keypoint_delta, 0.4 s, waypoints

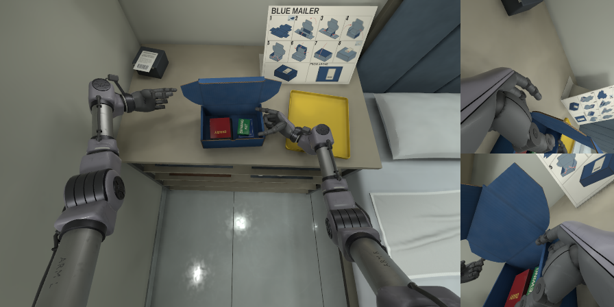R 116 696 405, -100 7 -5, -4 9 99, 68, tips 15 -8 123, 26 105 125, 5 43 74, -11 40 66, -27 37 59. L -214 599 468, 99 0 11, 7 -74 -67, 40, tips 15 -9 124, 24 -84 126, 5 -43 74, -11 -40 66, -27 -37 59. Base. Head -9 69. Camera 1576, 0 93 36, 100 0 0

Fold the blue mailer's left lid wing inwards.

R501504498500499500500499500t496501500i500502499m500500500r500500500l500500500 L501503498500498500498505505t500500501i500500500m500500500r500500500l500500500 B500500500 E501500
